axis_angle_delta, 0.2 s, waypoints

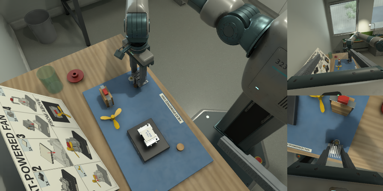R 346 -435 41, 0 0 -100, -6 -100 0, 45. L 571 -34 395, -11 -99 -13, -99 11 1, 128. Camera 675 -38 724, -35 -39 -85, -75 67 0

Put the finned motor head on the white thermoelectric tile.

right position: 0.0 0.0 0.8; rotation: -0.01 0.25 0.97 0.5; gripper: 3.5
left position: 0.0 0.0 0.0; rotation: -0.69 -0.71 0.16 0.1
